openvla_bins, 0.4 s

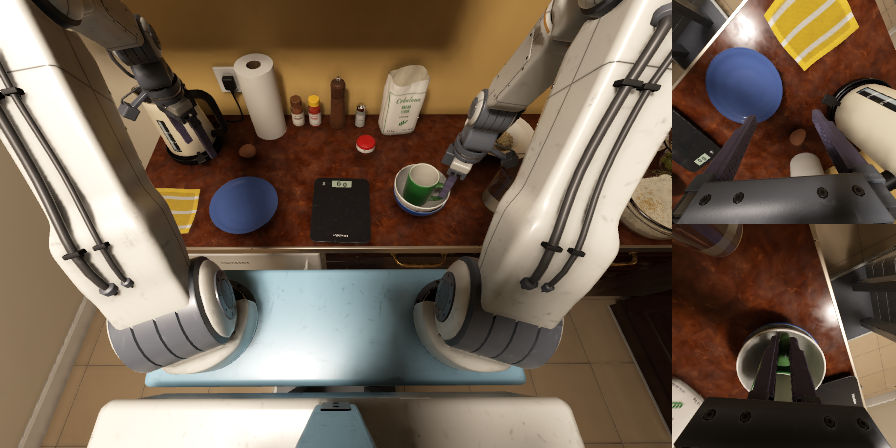R 285 -88 684, 1 47 88, -50 77 -40, 13. L -346 -199 662, 0 47 88, -83 -49 26, 80. Camera 671, 0 -47 -88

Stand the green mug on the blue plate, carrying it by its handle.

127 115 105 128 128 128 1 128 128 128 128 128 128 255
